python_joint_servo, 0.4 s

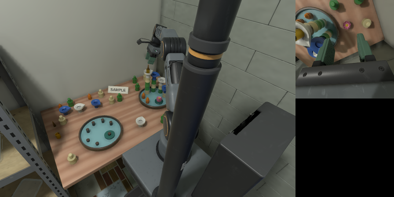R joints 32 46 56 17 80 -102, 579 -264 206, 12 26 -96, 92 -40 1, 50. Torso joints 518. Base. Camera -175 357 704, 59 -48 -65, -61 -79 4
arm.servo_j([0.564, 0.805, 0.982, 0.296, 1.401, -1.781])
arm.gripper.move(0.050)
torso.move(0.518)
base.move(0.000, 0.000, 0.000)

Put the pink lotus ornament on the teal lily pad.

arm.servo_j([0.570, 0.937, 1.059, 0.335, 1.251, -1.968])
